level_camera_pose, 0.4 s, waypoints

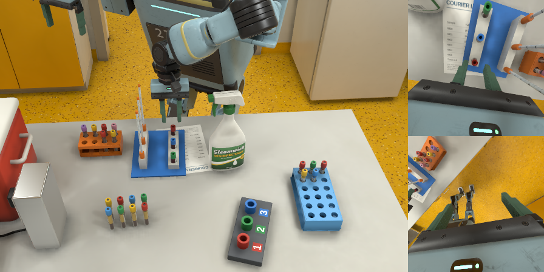R -414 657 1208, 0 100 0, -91 0 42, 110. L -96 875 1039, 2 97 -26, -100 0 -6, 36. Base. Camera 960, 0 67 74, 100 0 0
R396664552500600500409500542110 L476719510502597474400500494036 B500500500

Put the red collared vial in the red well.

L477727509502597474400500495000
